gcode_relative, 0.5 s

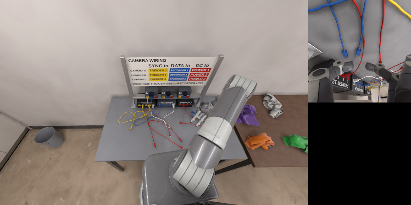R 540 -327 69, 19 40 -90, -82 57 8, 29, tips 0 -27 158, 30 125 157, 0 25 160, -30 125 157. Base. Camera 14 145 989, 61 -9 -79, -14 -99 0

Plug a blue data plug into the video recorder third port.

G91 G1 X-0.6 Y-1.9 Z-17.9 A-0.2 B0.2 C4.3 S28.8
